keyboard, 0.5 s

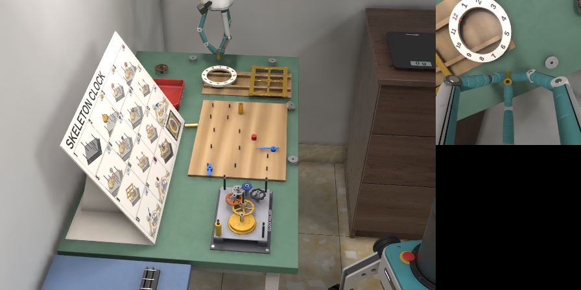R -13 895 1489, 0 100 1, -47 0 88, 8, tips 0 -11 199, 9 5 199, -9 5 199. Base. Camera 946, -1 65 76, 100 2 0

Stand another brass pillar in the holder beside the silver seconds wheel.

> d3 r14 s127 x8
